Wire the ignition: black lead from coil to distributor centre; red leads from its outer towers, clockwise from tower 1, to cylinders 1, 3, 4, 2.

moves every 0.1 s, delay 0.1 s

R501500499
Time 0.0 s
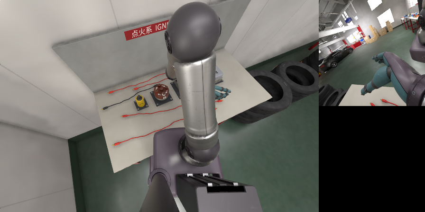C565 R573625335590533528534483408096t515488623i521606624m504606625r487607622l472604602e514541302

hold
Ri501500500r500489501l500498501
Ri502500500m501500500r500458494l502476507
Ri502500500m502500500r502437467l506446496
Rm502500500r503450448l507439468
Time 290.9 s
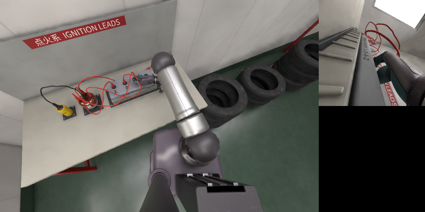C565 R456682387422520559438470428005t507539622i524555624m507563626r490543556l478542551e503598340

R501497499t513541475i496482491m498476487
R501499499t504515495i498494498m499491497
R501499499500500500500t500499500i501501500m500501500
Rt501497500i501503500m500503500
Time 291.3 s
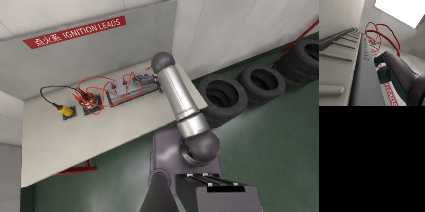C565 R456682387422520559438470428008t506537623i523556624m507564627r490543556l478542551e503598340

R500499499502500499500t500496499i501505500m500505499
R500499499505500497500t504488501i501512501m500509499r500498503l500498504
R500498499510500495500t507489501i501512501m500506499r500499503l500499503
R499497499513500493500t507493502i500506501m500500499r500498506l501498505
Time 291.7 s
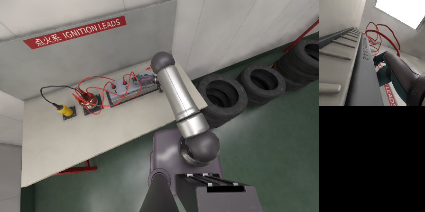C565 R456681388422519560437475427028t510527623i524568625m507572626r490542558l478540553e502597339

R499496499516500492500r500499503
R499496499517500492500m500497500l500500502
R500496499515500492500t501501500r500500502l500500502
R500496499512500494500r500500503
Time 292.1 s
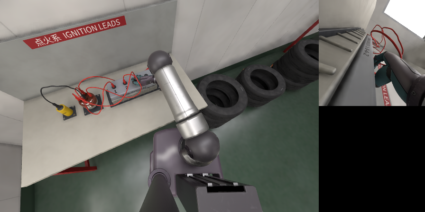C565 R455680388424515563436492424029t514525624i524568625m507569625r490541562l478540556e499594337

R500497499508500496500r500500502
Rr500500502l500500502
hold
R501499499
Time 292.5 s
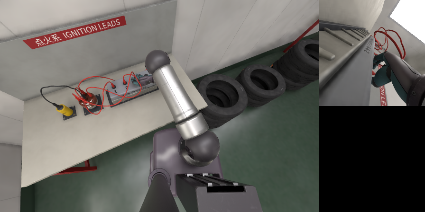C565 R455680388424514564436500423028t514526624i524568625m507569625r490541565l478539559e497593336

Rr500499501l501500501
hold
Rt501504500i500495500m500495500
hold
R502500499i500495500m500495500
R502500499499500499500t500503500i500495500m500495500
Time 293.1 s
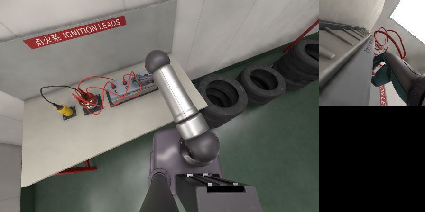C565 R455680388424514564436500423020t515529624i524564625m507564625r490540566l479539560e497593336

Rt500503500i500495500m500495500
R501499499t500503500i500495500m500495500
R501499499500500500500t500503500i500498500m499500500
Rt500501499i499498499m499498499
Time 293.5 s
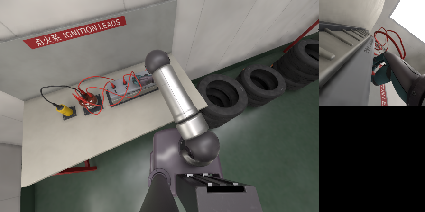C565 R455680388424515564436500423014t515531624i524560626m506560626r490540566l479539560e497592336

Rt501508498i499495498m499495498r500501498l500500498
Rt501514496i498492497m500492497r500500497
Rt501516495i499491497m500492496r500500497l501500497
Rt501516495m500492496r500500497
Rr500500497l501500497
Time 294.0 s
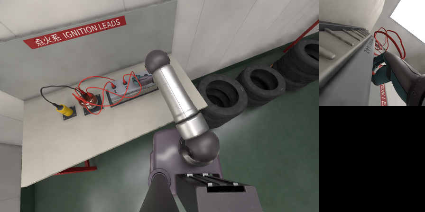C565 R455680388424515564436500423011t515533624i524559625m506559625r490540563l479539557e497593336

Ri498491497r500500497
Rr500500497l500500498
Rt502521492i497488496m499489495r500500497l500500498
R501501500496500501500t505538480i496480491m498481490r499501498l500501498
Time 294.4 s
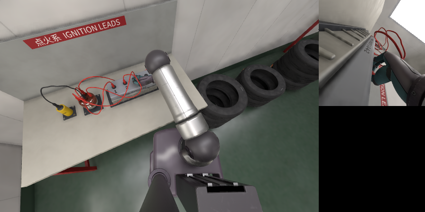C565 R455680388424515564436500423011t515533624i524558625m506559625r491540559l479539554e497593336

R502502501491500502500t508551464i494471484m498473483
R503505501488500505500t509551463i495470484r500501499l500501499
R503508501488500506500t509552463m494472483r500501499l500501499
R503510501488501508500m497471482
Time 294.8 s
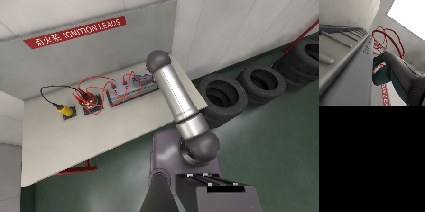C565 R455681389423517562436490424008t513535623i523558625m507559625r490541558l479541552e499594338

R503512500489501508500i494470483m497470480r500501499l500501499
R503513499489501508500
R503512499490500507500
R503513499m497470481r499501499l500500499
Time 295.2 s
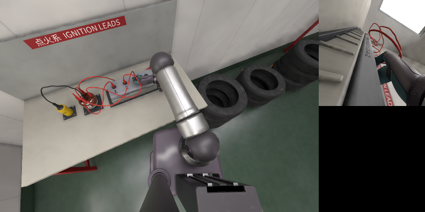C565 R455682389422517560437476426008t510536622i524556625m507560626r490542557l478542552e502599341

R503514499495500502500
hold
R502513498498501499500
hold
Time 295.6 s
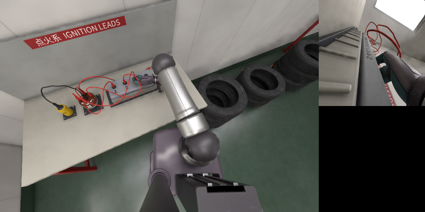C565 R455683389421516560439471426007t507537622i524556625m506561626r490542556l478542551e503601342

hold
hold
R502507500506500493500
R501503500512500488500
R501499500517500485500
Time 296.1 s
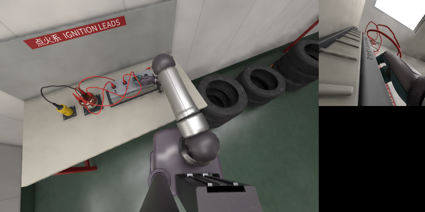C565 R455683389422516560438474426007t507537622i524556625m506561626r490542556l478542551e502600341

R500497499518501485500
R500496499514501488500
R500496499
hold
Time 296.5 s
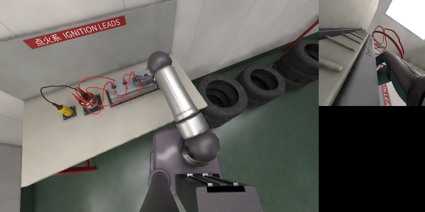C565 R455682388424517563436494424008t512535623i525557625m507559626r490542556l478542551e498594337

Rt511551463m498472482r500501500
hold
hold
R501496500
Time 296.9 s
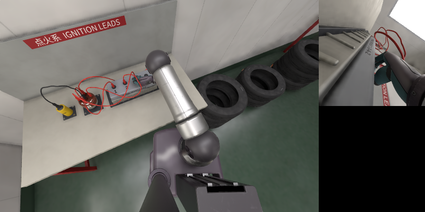C565 R455681388425517563435497424008t513535623i525557625m506559626r490543556l478542551e498593336

R501495500
Rt509551463
hold
hold
hold
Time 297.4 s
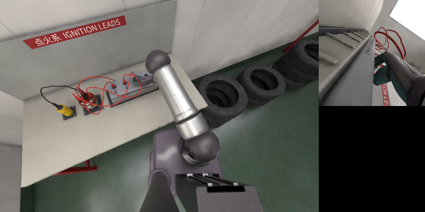C565 R456681388425518563435497424008t512535623i525557625m506559626r490543556l478542551e498593336

hold
R501496499t503530486i496484493m499485492
R501497499500500500500t500499500i500499500m500499500
R501498499t500498500i500502500m500502500
Rt499497500i500504500m500504500
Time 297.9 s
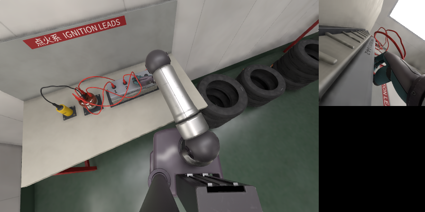C565 R456681388425517563435497424013t514532624i525559626m506560626r490543556l478542551e498593336

R504499497t500491499i500510499m500510499r500499502l500499501
R508499495t501491500i499510499r500500504l501497503
R519496493t502494501i499506500m500505500r500499504l501498505
R530493492t501499501r500497504
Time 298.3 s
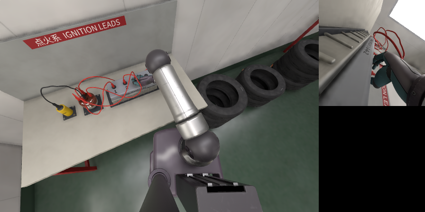C565 R457681387425518563435498424031t514524623i524569625m506569625r490543559l478539554e498592336

R542489494500500499500i499499501m500499500r500497504e511493503
R548486497499499496500r500499504l500501503
R545483501498497492500t501501500r500501503
R539482504497496487500r500500502l500500502
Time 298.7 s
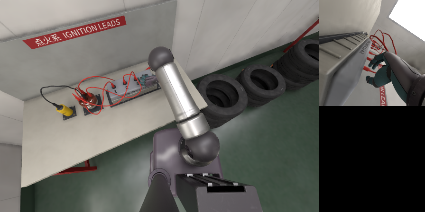C565 R470677386425520563436499423029t515525624i523568626m506569626r490540564l478540558e501589336

R531483505497494482500r500500502
R525483506496493478500l501500501
R521483507496492476500l501500501
R519483507495492476500
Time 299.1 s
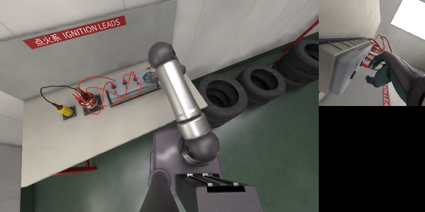C565 R478673388427538556442508419028t515525624i523568626m506569625r490540566l479540559e500581333

R519483508496492475500l500499501
R519483507495493475500
R519483508496493475500
R518483507495493476500
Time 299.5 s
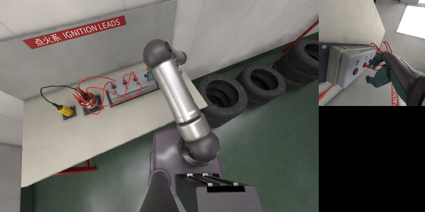C565 R484669390435558548452518414028t515525624i523568626m506569625r490540566l478539560e496577328

R518483507496492475500
R518484507496492475500
R518484508496492475500
R517484507495492476500
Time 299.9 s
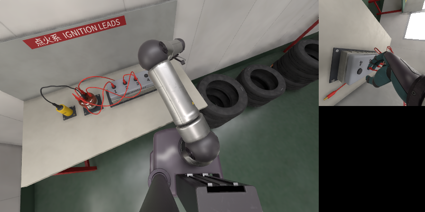C565 R489665392448575540465525410028t515525624i523568626m506569625r490540566l478539560e493576326

R517485507495493476500
R515486506496493477500
R513488505497494481500
R510491503498496486500
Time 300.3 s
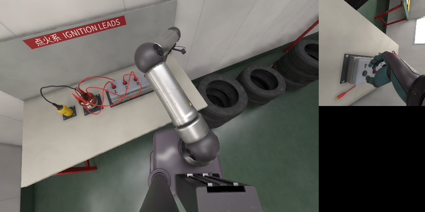C565 R495661394465588533479527406028t515525624i523568626m506569625r490540566l478539560e490578325

R507494502
R504497500499499496500
hold
R501499499
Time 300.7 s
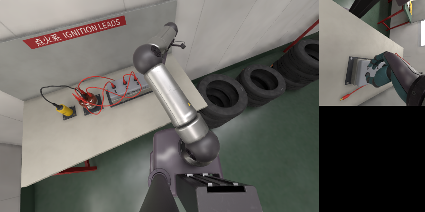C565 R496660395471590532483527405028t515525624i523568626m506569625r490540566l478539560e489579325

hold
hold
B501501500
B508505500
B521512500
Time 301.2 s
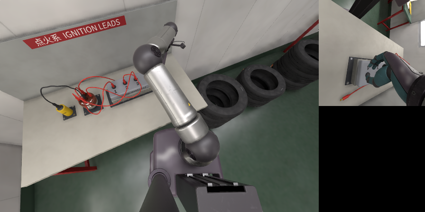C565 R496660395471590531483527405028t515525624i523568626m506569625r490540566l478539560e489579326

B535519500
B546525500
B550527500
B547526500
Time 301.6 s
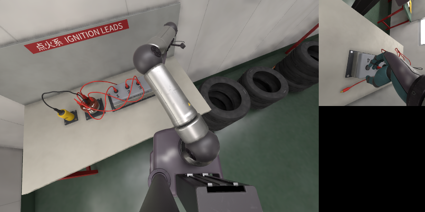C565 R496660395471590531483527405028t515525624i523568626m506569625r490540566l478539560e488579328

B537521500
B524513500
hold
hold
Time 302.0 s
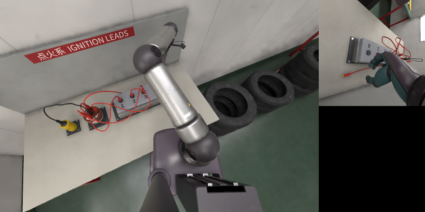C565 R497660394471591531483527405028t515525624i523568626m506569625r490540566l478539560e490578323

hold
hold
hold
hold
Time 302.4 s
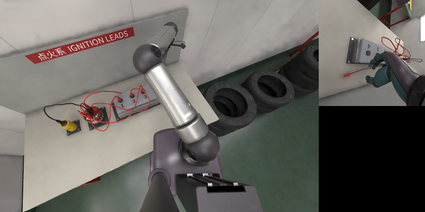C565 R496660395471590531483527405028t515525624i523568626m506569625r490540566l478539560e489579325

hold
hold
R501500499500498499500
R501502501501496498500
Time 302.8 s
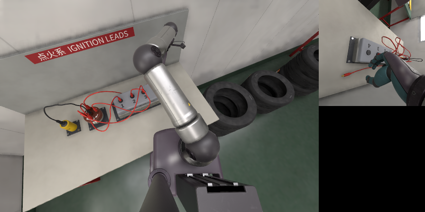C565 R496660395471590531483527405028t515525624i523568626m506569625r490540566l478539560e489579325

R500506503501492495500
R500509505502489492500
R499513507503484489500
R499515509503482487500
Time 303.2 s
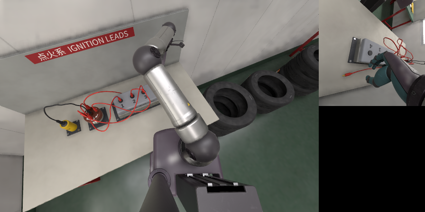C565 R496662396473592530492529405028t515525624i523568626m506569625r490540566l478539560e488582325

R500517509503480486500
R500517510503479485500
R499517509504478485500
R498517509504478485500
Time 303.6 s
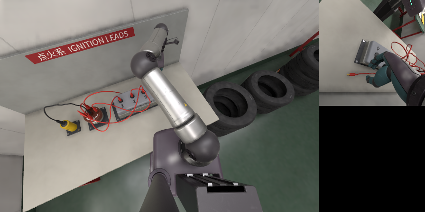C565 R496667399481594528516531406028t515525624i523568626m506569625r490540566l478539560e484589326

R498518510504478485500
R498521510504479486500
R496527510503479486500
R495534510503481487500
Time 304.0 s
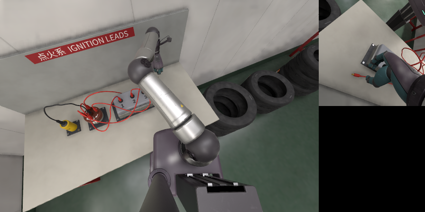C565 R496673402489595528541530414028t515525624i523568626m506569625r490540566l478539560e480596325

R492541508503484489500
R491544507502488492500
R492539505502492495500
R494530503
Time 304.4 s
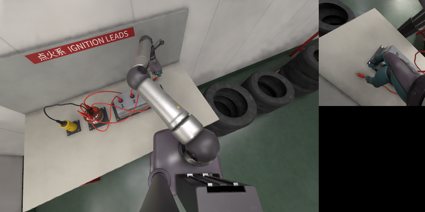C565 R493685405495596529558527423028t515525624i523568626m506569625r490540566l478539560e478607325

R497518502501498499500
R498509500
hold
hold
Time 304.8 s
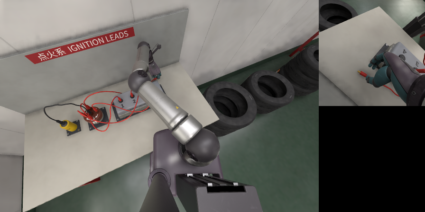C565 R492692406496595530561526425028t515525624i523568626m506569625r490540566l478539560e478610325

hold
hold
R501506500
R500514501500501499500
R499526502
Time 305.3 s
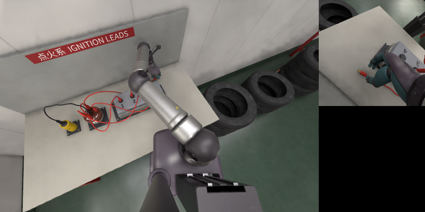C565 R492693406496595530561526425028t515525624i523568626m506569625r490540566l478539560e478611326

R499534503499501499500
R499535504
R500531504
R500522502500501500500
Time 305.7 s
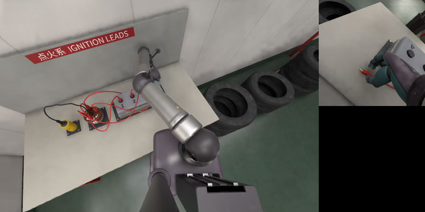C565 R491703407497596529560525424028t515525624i523568626m506569625r490540566l478539560e482619329

R501514501
hold
hold
hold
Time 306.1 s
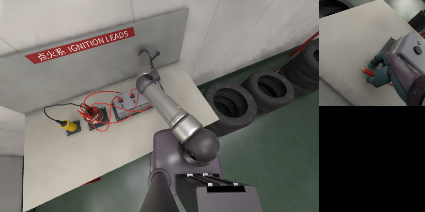C565 R491707408497596529560525424028t515525624i523568626m506568625r490540566l478539560e484622330

hold
R501500499t500504500i500494500m501495500
R501501499
Ri500493500m500495500
R501502499t500503501i500493500m500495500
